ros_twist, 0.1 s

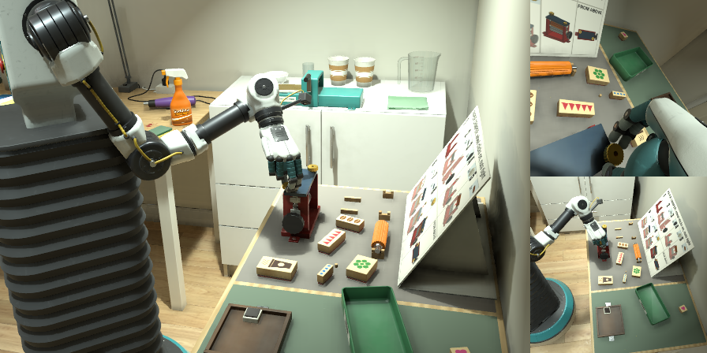R 442 -324 137, 0 1 -100, -6 -100 -1, 24, tips 15 27 124, 24 67 125, 6 66 125, -10 40 66, -22 39 59. Base. Camera -113 -1438 728, 37 83 -42, 90 -42 -4

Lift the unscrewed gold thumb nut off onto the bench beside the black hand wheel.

twist: {linear: {x: 0.001, y: 0.004, z: 0.004}, angular: {x: 0.02, y: 0.01, z: 1.76}}
gripper: {position: 0.005}
thumb: {thumb_x: 0.006, thumb_y: 0.071, thumb_z: -0.021}
index: {index_x: -0.001, index_y: -0.033, index_z: -0.006}
middle: {middle_x: 0.000, middle_y: -0.033, middle_z: -0.011}
ring: {ring_x: 0.000, ring_y: 0.000, ring_z: -0.010}
little: {little_x: 0.000, little_y: 0.000, little_z: -0.010}
cmd_vel: {linear: {x: 0.000, y: 0.000}, angular: {z: 0.00}}
